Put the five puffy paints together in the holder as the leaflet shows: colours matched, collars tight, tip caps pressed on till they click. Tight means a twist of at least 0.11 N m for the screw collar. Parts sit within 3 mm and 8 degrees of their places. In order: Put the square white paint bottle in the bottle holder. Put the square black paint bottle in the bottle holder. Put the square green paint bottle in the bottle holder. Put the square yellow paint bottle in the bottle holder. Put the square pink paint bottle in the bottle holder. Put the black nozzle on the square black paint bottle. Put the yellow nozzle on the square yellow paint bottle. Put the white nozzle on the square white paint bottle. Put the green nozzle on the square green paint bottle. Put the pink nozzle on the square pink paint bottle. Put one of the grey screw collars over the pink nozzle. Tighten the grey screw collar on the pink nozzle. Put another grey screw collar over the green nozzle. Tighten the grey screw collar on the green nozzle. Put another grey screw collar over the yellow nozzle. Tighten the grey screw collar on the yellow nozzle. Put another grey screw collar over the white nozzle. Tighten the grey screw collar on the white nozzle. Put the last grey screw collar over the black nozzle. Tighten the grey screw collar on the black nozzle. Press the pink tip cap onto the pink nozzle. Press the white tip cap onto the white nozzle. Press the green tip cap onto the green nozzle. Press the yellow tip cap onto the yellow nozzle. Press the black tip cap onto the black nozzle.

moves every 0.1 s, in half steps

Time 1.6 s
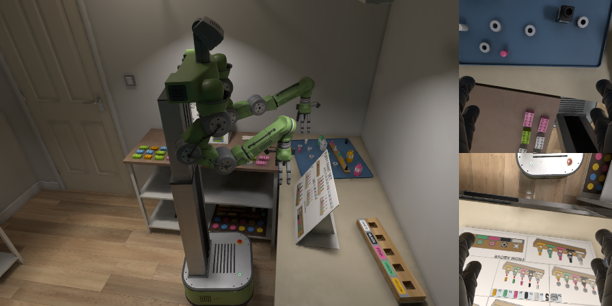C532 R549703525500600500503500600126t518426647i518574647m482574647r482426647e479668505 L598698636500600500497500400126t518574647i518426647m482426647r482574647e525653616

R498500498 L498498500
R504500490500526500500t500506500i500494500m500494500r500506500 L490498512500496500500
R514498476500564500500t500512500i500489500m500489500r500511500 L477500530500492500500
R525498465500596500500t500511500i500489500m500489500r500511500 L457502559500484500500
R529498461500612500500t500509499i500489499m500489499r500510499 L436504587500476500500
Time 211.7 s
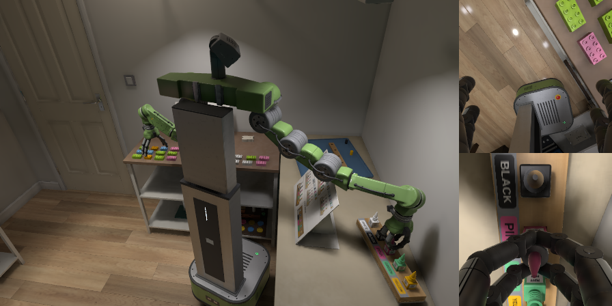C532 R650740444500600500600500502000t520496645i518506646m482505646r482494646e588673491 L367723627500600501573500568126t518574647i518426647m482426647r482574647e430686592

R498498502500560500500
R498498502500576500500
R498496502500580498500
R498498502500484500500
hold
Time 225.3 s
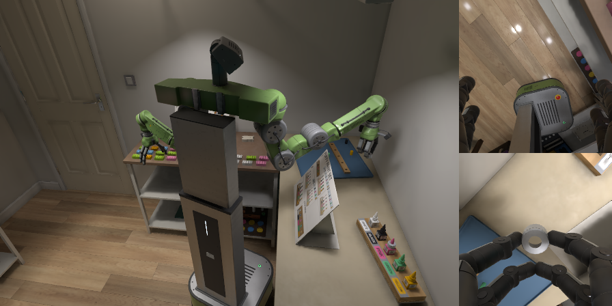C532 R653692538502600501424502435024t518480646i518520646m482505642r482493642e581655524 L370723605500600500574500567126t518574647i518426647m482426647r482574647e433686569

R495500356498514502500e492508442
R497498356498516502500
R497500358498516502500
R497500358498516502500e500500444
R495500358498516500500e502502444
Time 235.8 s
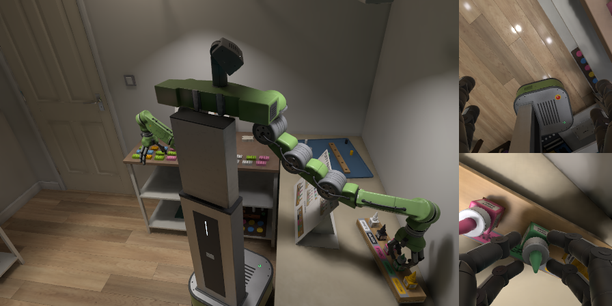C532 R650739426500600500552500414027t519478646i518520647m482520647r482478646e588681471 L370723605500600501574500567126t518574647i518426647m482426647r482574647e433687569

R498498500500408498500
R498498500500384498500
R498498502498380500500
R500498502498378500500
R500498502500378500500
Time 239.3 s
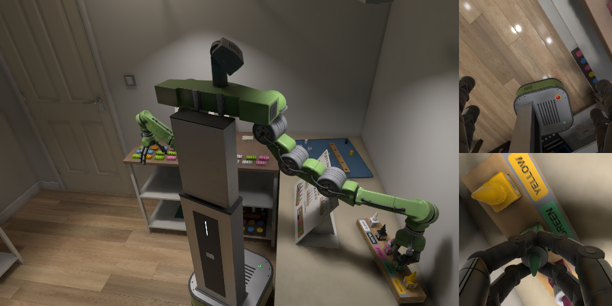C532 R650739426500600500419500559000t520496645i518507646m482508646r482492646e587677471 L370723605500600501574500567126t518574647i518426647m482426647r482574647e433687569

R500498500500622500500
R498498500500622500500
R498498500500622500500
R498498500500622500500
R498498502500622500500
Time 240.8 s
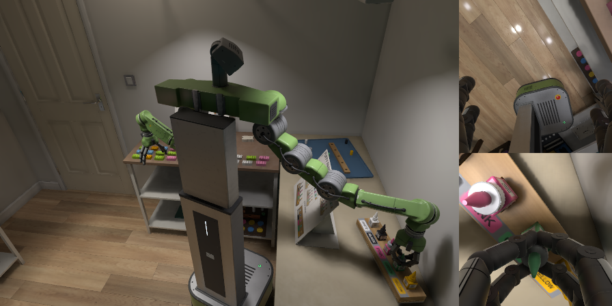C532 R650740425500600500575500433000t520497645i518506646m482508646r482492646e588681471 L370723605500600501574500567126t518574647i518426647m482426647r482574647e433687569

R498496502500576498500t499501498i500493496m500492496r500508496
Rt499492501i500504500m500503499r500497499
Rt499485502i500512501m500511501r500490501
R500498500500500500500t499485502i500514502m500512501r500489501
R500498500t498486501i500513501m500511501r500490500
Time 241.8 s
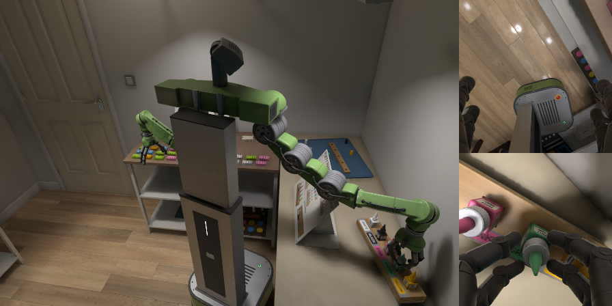C532 R650740425500600500559500420027t519478646i518521646m482521647r482479646e588681471 L370723605500600501574500567126t518574647i518426647m482426647r482574647e433687569

R498498502500380500500m500501500
R498498500500376500500
R498498500500376500500
R498498500500376500500
R498498502500374500500
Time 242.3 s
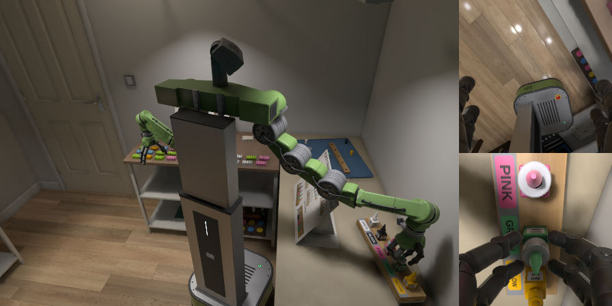C532 R650740425500600500599500514027t519478646i518521647m482521647r482479646e588680471 L370723605500600501574500567126t518574647i518426647m482426647r482574647e433687569

R498498502500374500500
R498498502498374500500
R500498500498376500500
R498498502500376500500
R498496502500376500500
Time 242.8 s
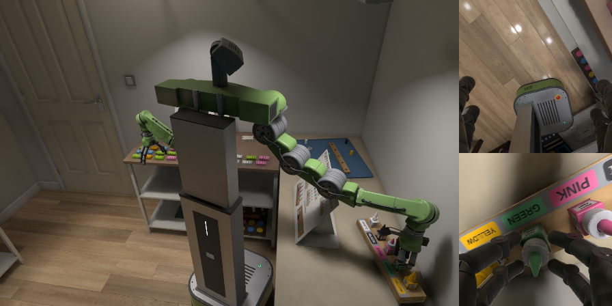C532 R650740426500600500531500595027t519478646i518521647m482521647r482479646e588679471 L370723605500600501574500567126t518574647i518426647m482426647r482574647e433687569

R498498500500376500500
R498498500500376500500
R498498502500374500500
R498498502498374500500t499502500i500497500m500497500r500502500
R500498502498376500500i500497499m500496499r500503499
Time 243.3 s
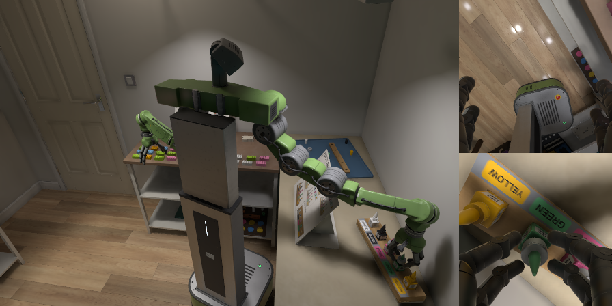C532 R650739425500600500429500570027t519478646i518521647m482521647r482479646e587677471 L370723605500600501574500567126t518574647i518426647m482426647r482574647e433687569

R498498500500376500500t500506498i500491497m500491497r500509497
R498498500500376500500t500501500i500499500m500499500r500501500
R498498500500376500500t500503499i500495499m500496499r500504499
R498498502500374500500t500499501i500502502m500502502r500498502
R498498502500382500500t500503501i500498501m500498501r500502501
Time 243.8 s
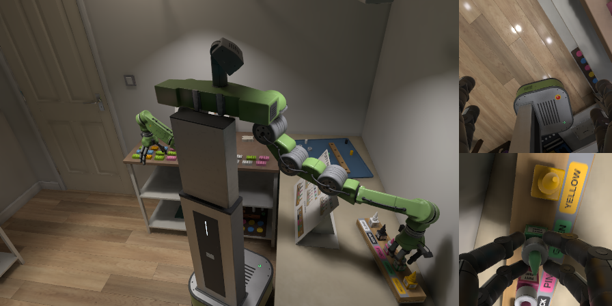C532 R650739425500600500405500468017t518482646i518515645m482516645r482484645e588674471 L370723605500600501574500567126t518574647i518426647m482426647r482574647e433687569

R498500502500424500500i500498501m500498501r500502501
Rt500504500i500496500m500496500r500504500
Rt500505500i500495500m500495500r500504500
Rt500505500i500495500m500495500r500504500
Rt500505500i500495500m500495500r500504500
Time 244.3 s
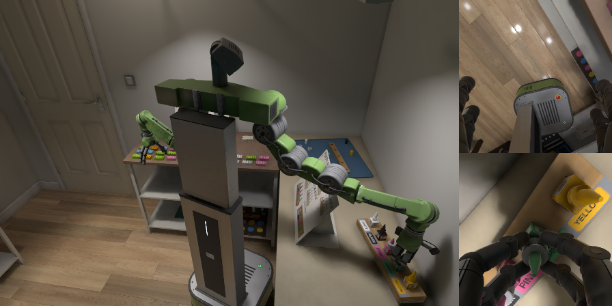C532 R650740426500600500421500439008t518487647i518512647m482512647r482487646e588673471 L370723605500600501574500567126t518574647i518426647m482426647r482574647e433687569

Rt500505500i500498500m500495500r500504500
R498500500500508500500t500506500i500500499m500495500r500499500
R498500500500548500500t500506500m500494500r500499500
R498500502500594498500t500503498i500495498m500496498r500504499
R498500502500620500500t500506496i500489496m500490495r500510496
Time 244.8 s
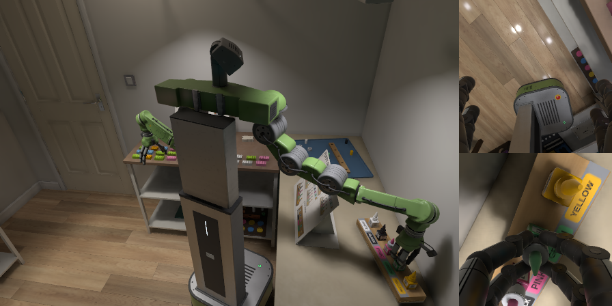C532 R650740425500600500405500468005t519491648i518511646m482509648r482488647e587674471 L370723605500600501574500567126t518574647i518426647m482426647r482574647e433687569

R498500502500626500500t500510494i500484494m500485492r500516494
R500500500500626500500t500512494i500484493m500485492r500516493
R500500502500626500500i500486494
R498498502500626500500t499510496r500514494
R498498500500626500500t499509496
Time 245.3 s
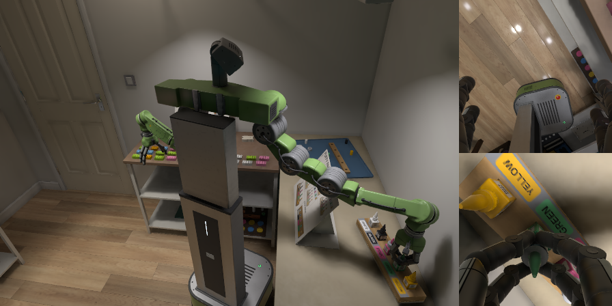C532 R650740426500600500429500571000t519493646i518508646m482507646r482491646e587677471 L370723605500600501574500567126t518574647i518426647m482426647r482574647e433687569

R498498500500626500500
R498498500500626500500
R498498502500624500500
R498500502500622500500
R498500502500610500500
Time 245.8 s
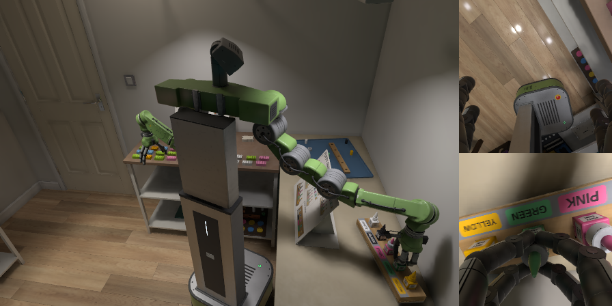C532 R650740426500600500531500595000t519493646i518508646m482507646r482491646e587679471 L370723605500600501574500567126t518574647i518426647m482426647r482574647e433687569

R498498500500598500500
R498498500500590500500
R498498500500588500500t499508496i500489495m500488494r500511495
R498498502500588500500t499506497i500491496m500490495r500508496
R498498502500588498500t499508497i500490496m500488495r500509496
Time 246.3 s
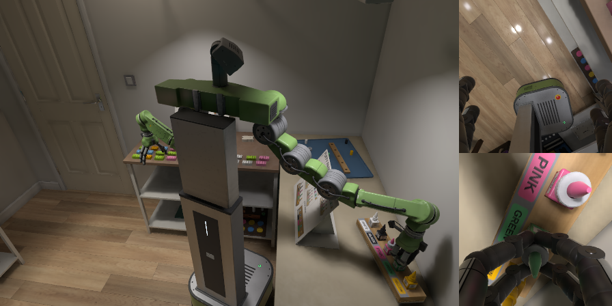C532 R650740425500600500591500542000t519492646i518506645m482509646r482493645e588680471 L371723605500600501574500567126t518574647i518426647m482426647r482574647e433687569

R498498502500588498500t499509496i500490495m500486494r500510495
R496498500500590500500t499510496i500489495m500484493r500511495
R498498502500490500500
Ri500489495
Rt499509496i500488494r500513494
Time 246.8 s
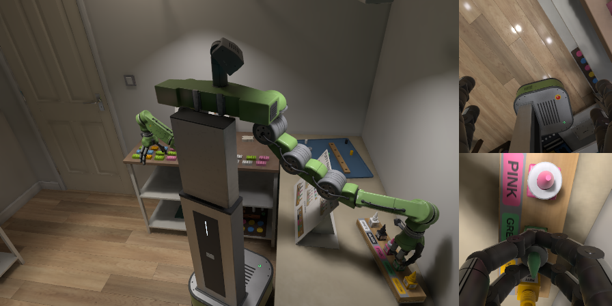C532 R650740426500600500598500518000t520495646i518506645m482506646r482492646e587681471 L370723605500600501574500567126t518574647i518426647m482426647r482574647e433687569

hold
hold
R498498500500530500500t499506497i500490495m500488495r500511495
R498498500500558500500t499504498i500492497m500490496r500509496
R498498500500572500500
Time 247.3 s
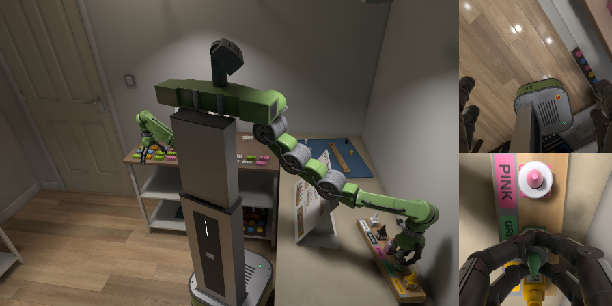C532 R650740425500600500600500499000t520495645i518505645m482507646r482493646e587681471 L370723605500600501574500567126t518574647i518426647m482426647r482574647e433687569

R498498500500574500500t499505498i500492497m500488495r500509496
R498498502500498500500t499507497i500492496m500486494r500510495
hold
Rr500511495
hold
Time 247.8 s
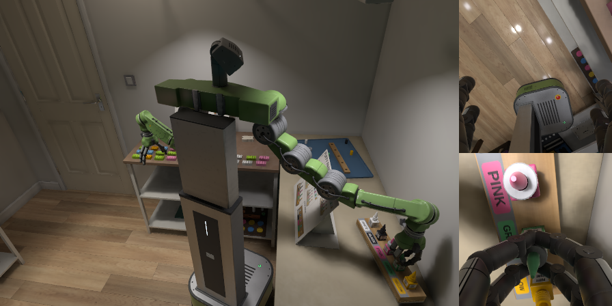C532 R650740426500600500599500488000t520495645i518504645m482506646r482492646e588681471 L370723605500600501574500567126t518574647i518426647m482426647r482574647e433687569

R498498500
Rr500512495
Rt499504498i500494497m500491496r500509496
R498496502t499496500i500503500m500501499r500500499
Rt499488501i500511501m500510500r500492501
R498494502t499487501i500514501m500512500r500489501
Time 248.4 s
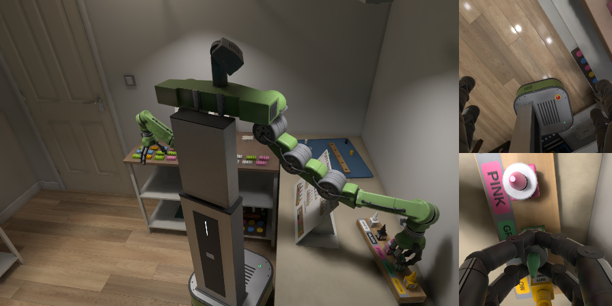C532 R650740425500600500599500488000t520493645i518506645m482508646r482491645e588681471 L370723605500600501574500567126t518574647i518426647m482426647r482574647e433687569

Rt498487501i500515502m500512500r500488501
Rt498491501m500506501r500489501
Ri500503501
R498498500t500501500i500499500r500499500
Rm500499500r500502500
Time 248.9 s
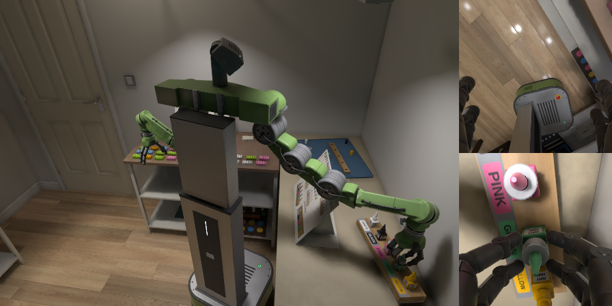C532 R650740426500600500599500488025t518479647i518519647m482519647r482479647e588681471 L370723605500600501574500567126t518574647i518426647m482426647r482574647e433687569

Rr500503500
hold
hold
Rt500501500r500501500
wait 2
R498474502
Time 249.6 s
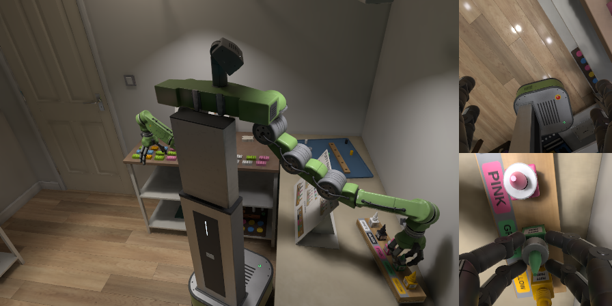C532 R650740425500600500599500488020t518482646i518518646m482518647r482482647e588680471 L370723605500600501574500567126t518574647i518426647m482426647r482574647e433687569

R498448502
R500416502
R498400504t500497500i500503500m500503500r500497500
R496408520500498500500t500496500
R492432544500496500500i500503500r500497500
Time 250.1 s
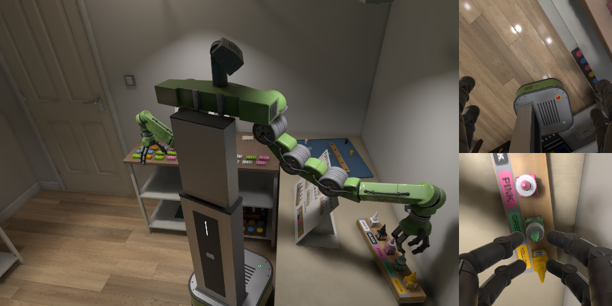C532 R650721427501600500599499488024t518480646i518520646m482520647r482480647e588676471 L370723605500600501574500567126t518574647i518426647m482426647r482574647e433687569

R488460584500488502500
R486478618500478502500
R483494640502462502500
R481502644502448502500
R481504644502434504500
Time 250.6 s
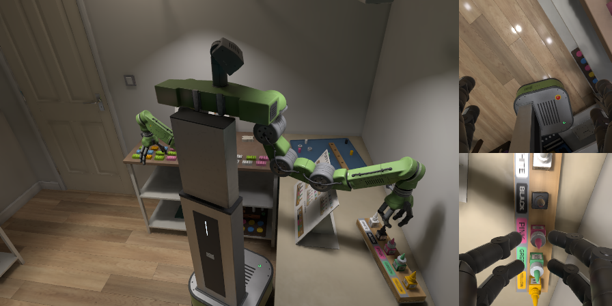C532 R647715455502600499599498513027t518478646i518521646m482521647r482479647e582682487 L370723605500600501574500567126t518574647i518426647m482426647r482574647e433687569

R481506644500426504500
R483504644500422502500
R483506644502420502500
R485506644502418502500
R485506644502418502500
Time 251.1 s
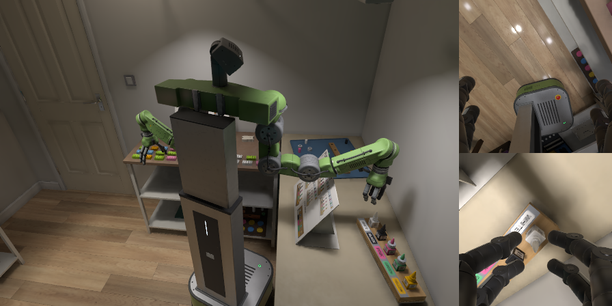C532 R643717492501600499569500573027t518478646i518521646m482521647r482479647e572683505 L370723605500600500574500567126t518574647i518426647m482426647r482574647e433687569

R487506644500418502500
R487506644500420502500
R489506642502420502500
R489504642502420502500
R491504642502420502500
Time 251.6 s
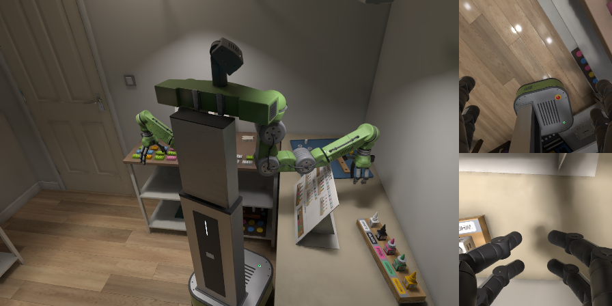C532 R641718528500600499504501600027t518478646i518521646m482521647r482479647e570682518 L370723606500600500574500567126t518574647i518426647m482426647r482574647e433687569

R491504642502420500500
R489504640502420500500
R485504640502420500500
R475504640502422500500
R465504638502424500500
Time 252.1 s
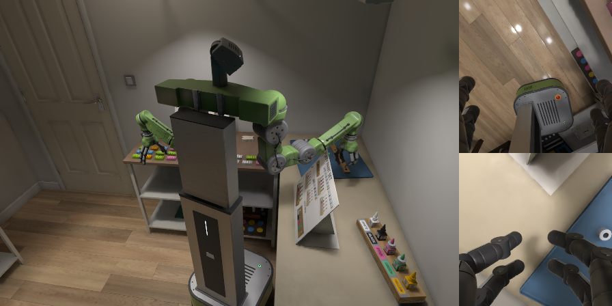C532 R638720565500600499438500579027t518478646i518521646m482521647r482479647e572679533 L370723606500600500574500567126t518574647i518426647m482426647r482574647e433687569

R453504632502434498500
R445506628502446498500
R442520620502462500500
R446536608502476500500
R462562576502488500500
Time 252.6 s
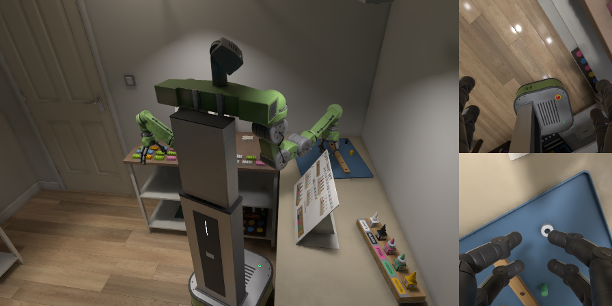C532 R626724597500600499411500545027t518478646i518521646m482521647r482479647e570679548 L370723606500600500574500567126t518574647i518426647m482426647r482574647e433687569

R480584542
R492602514
R500604502
R502584496
R502556496
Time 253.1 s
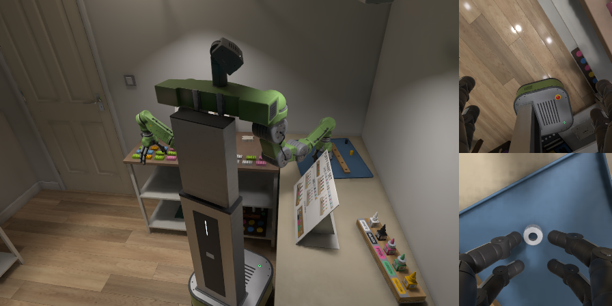C532 R623747603499600499410500543027t518478646i518521646m482521647r482479647e569690550 L370723606500600500574500567126t518574647i518426647m482426647r482574647e433686569

R500528496
hold
hold
hold
hold
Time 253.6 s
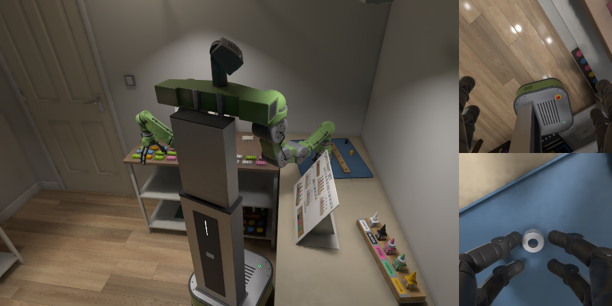C532 R623751603500600499410500544027t518478646i518521646m482521647r482479647e568692549 L370723606500600500574500567126t518574647i518426647m482426647r482574647e433687569

hold
R500500496
hold
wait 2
R504516498i500499500m500499500r500501500
R506532498t500504499i500494498m500493498r500506498
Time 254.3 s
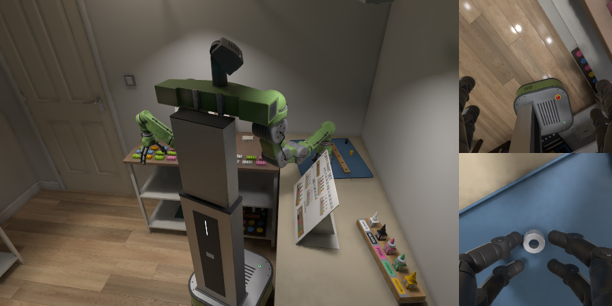C532 R623752603500600499410500544027t518478646i518521646m482521647r482479647e568692549 L370723606500600500574500567126t518574647i518426647m482426647r482574647e433687569

R504538496t500502500i500498500m500497500r500502500
R502528498t500504500i500496500m500495500r500504500
R500516498502500498500t500504501i500497501m500497501r500503501
Rm500496500r500504500
Rt500505500i500496500m500495500r500505500
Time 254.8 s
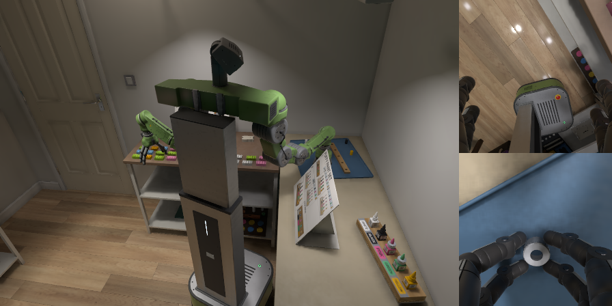C532 R624759603500600500410500544016t518484647i518516646m482515647r482484647e568694549 L370723606500600500574500567126t518574647i518426647m482426647r482574647e433687569

Rt500506500i500495500m500495500r500505500
Rt500506500m500496500r500504500
Rt500501500i500499500m500499500r500501500
Rt500504498i500494498m500493497r500506498
Rt500507496i500489495m500489495r500510496
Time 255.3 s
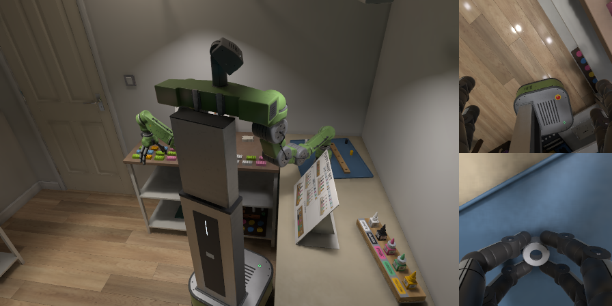C532 R624758603501600500410500544009t518488647i518513647m482511647r482489646e568694549 L370723606500600500574500567126t518574647i518426647m482426647r482574647e433687569

R500496498t500509496i500488495m500487494r500512495
R500474500t500506498i500492497m500491497r500508497
R504448502500498500500t500504498m500493497
R516420514500484500500t500504498m500492497r500507497
R524406524500472500500t500506497i500492496m500491496r500509496
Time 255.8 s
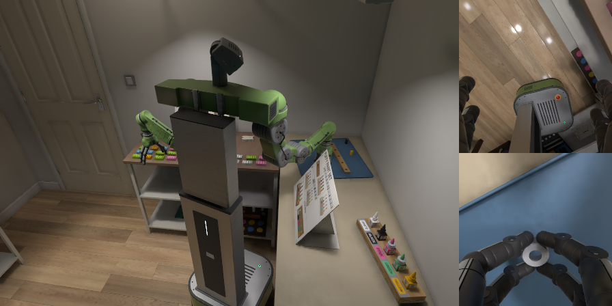C532 R625749604501600500408500540002t519491645i518509645m482508645r482491645e569690550 L370723606500600500574500567126t518574647i518426647m482426647r482574647e433687569

R526418524500474500500t500507497i500490495m500489495r500510495
R518446516500482502500t500504498i500494497m500493497r500507497
R508474506
R502488500
Rt499503499
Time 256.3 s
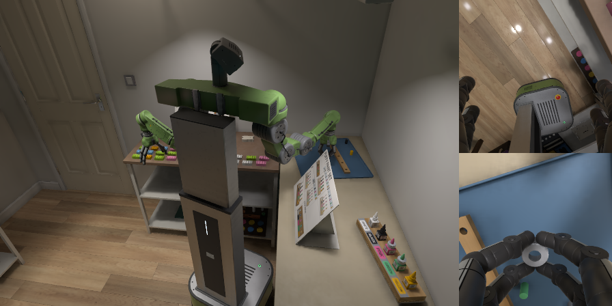C532 R629737608500600500404500527000t519492645i518508645m482507645r482491645e574682554 L370723606500600500574500567126t518574647i518426647m482426647r482574647e433687569

hold
B499500500
B491496500
B477491501
B463485501
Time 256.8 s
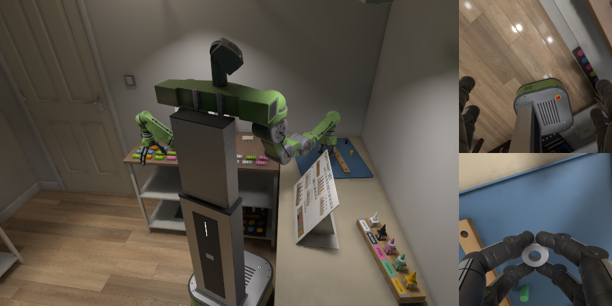C532 R629738605500600500404500527001t519491645i518508645m482507645r482491645e573682550 L370724603500600500574500567126t518574647i518426647m482426647r482574647e432687565

B455482501
B456482500
R500498496500500500500 B466487500
B482493500
hold
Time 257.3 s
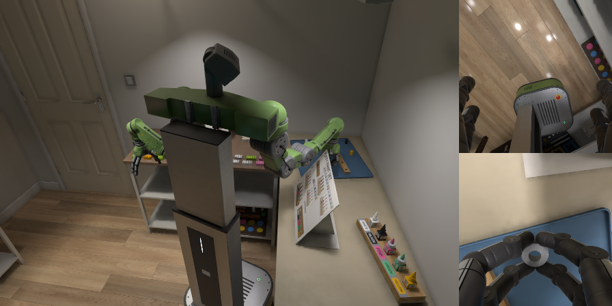C532 R625736582500600501404500527001t519491645i518508645m482507645r482491645e571682531 L366722579500600502574499567126t518574647i518426647m482426647r482574647e429687545

hold
hold
hold
hold
hold
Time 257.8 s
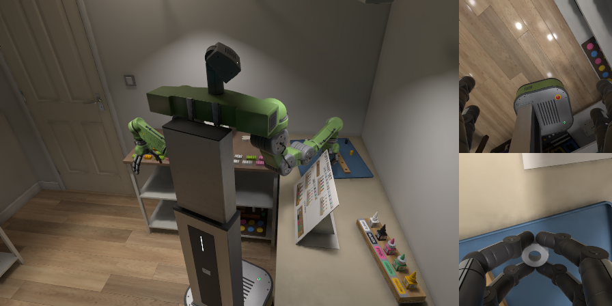C532 R626737585500600500404500527001t519491645i518508645m482507645r482491645e570682531 L367723582500600500574500567126t518574647i518426647m482426647r482574647e429687546

hold
hold
R500502504
hold
R502490494
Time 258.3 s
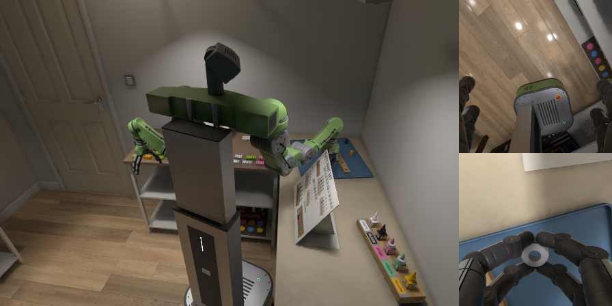C532 R626737585500600500404500527001t519491645i518508645m482507645r482491645e571682531 L367723582500600500574500567126t518574647i518426647m482426647r482574647e429687546

R512474484500504500500
R528462470500506500500
R550462446500508500500
R561472420500508500500
R555482396500502500500
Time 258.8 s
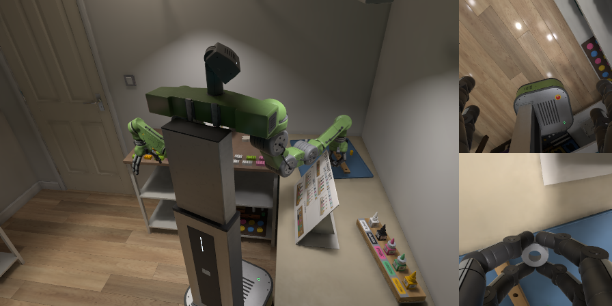C532 R633730577500600500405500531001t519491645i518508645m482507645r482491645e575679527 L366723582500600500574500567126t518574647i518426647m482426647r482574647e429687546

R543488378500492500500
R527490366500480500500t500505498i500492497m500491496r500509496
R517492360498474500500t500506497i500491496m500490495r500511495
R511494360498470500500t499507497i500490496m500489495
R511494360498468500500
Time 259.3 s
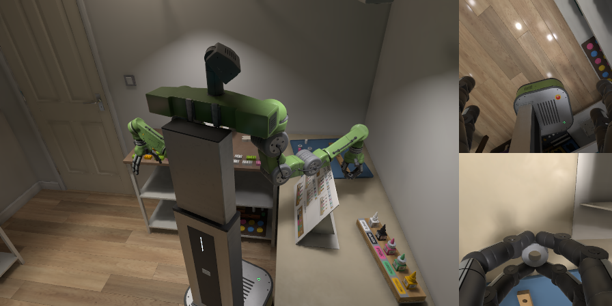C532 R642728541501600501401500516000t519492645i518508645m482507645r482491645e573681510 L367723582500600500574500567126t518574647i518426647m482426647r482574647e429687546

R511494360498468502500
R511494360498470502500
R511494358498470500500
R509494358498470500500
R509492358498472500500
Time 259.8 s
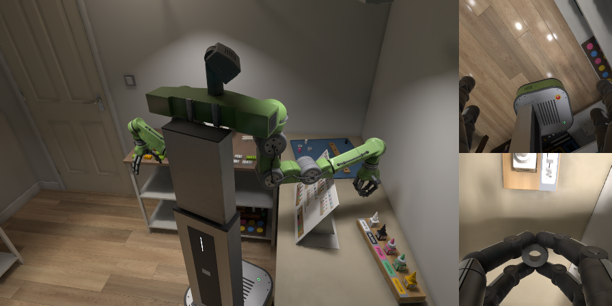C532 R644726506500600501401500489000t519492645i518508645m482507645r482491645e570680495 L367723582500600500574500567126t518574647i518426647m482426647r482574647e429687546

R509492360498472500500
R507494360498472500500
R507494360498472500500e510474450 Le500502500
R509494360498470500500
R509492360498470500500
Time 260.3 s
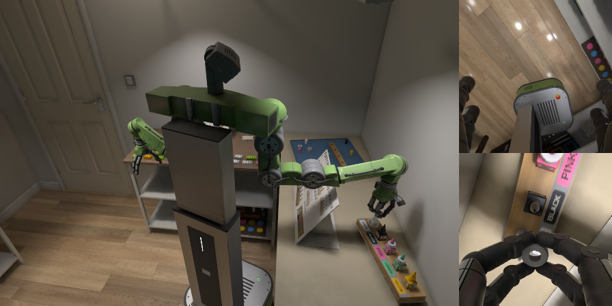C532 R646725470500600501407500464000t519492645i518508645m482507645r482491645e571675482 L367723582500600501574500567126t518574647i518426647m482426647r482574647e429687546

R509494360498470500500
R509492360500470498500
R509494360500470498500
R509492360498474498500e534478432
R511492362498484498500e536478428
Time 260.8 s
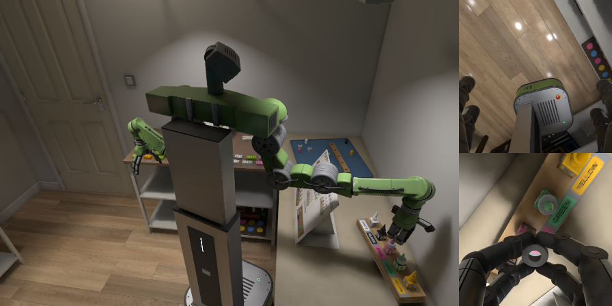C532 R648723434499600501419500442000t519492645i518508645m482507645r482491645e579668465 L367723582500600501574500567126t518574647i518426647m482426647r482574647e429687546

R509496368
R509500384498500498500
R507508412498504498500
R504518450498506498500
R502520480
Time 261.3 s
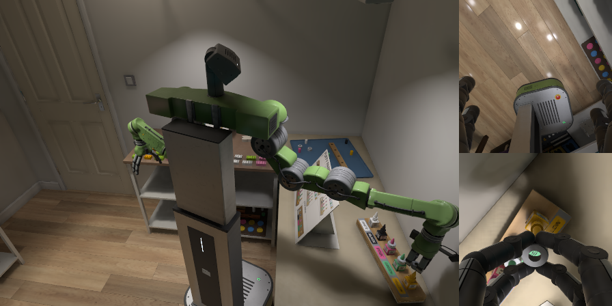C532 R650725407499600502419500441000t519492645i518508645m482507645r482491645e586662450 L367723581500600501574500567126t518574647i518426647m482426647r482574647e429687546

R500512496
Rt499503499i500495498m500493497r500507497
Rm500494497
R500498502498500500500
hold
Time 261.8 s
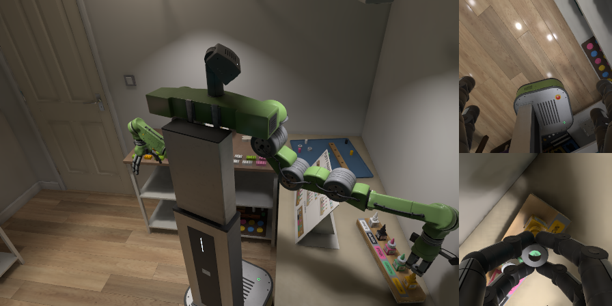C532 R650727407500600500419500442001t519491645i518508645m482507645r482491645e586663449 L367723582500600501574500567126t518574647i518426647m482426647r482574647e429687546

hold
hold
hold
R498498504
hold
hold
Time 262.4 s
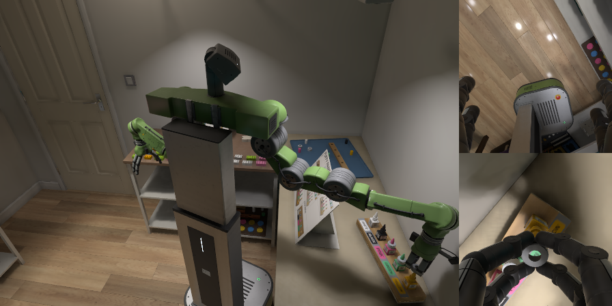C532 R650727407500600500419500442001t519491645i518508645m482507645r482491645e586663450 L367723582500600501574500567126t518574647i518426647m482426647r482574647e429687546

hold
R498510498
R498522496
R498532498
R500534500
R498530502
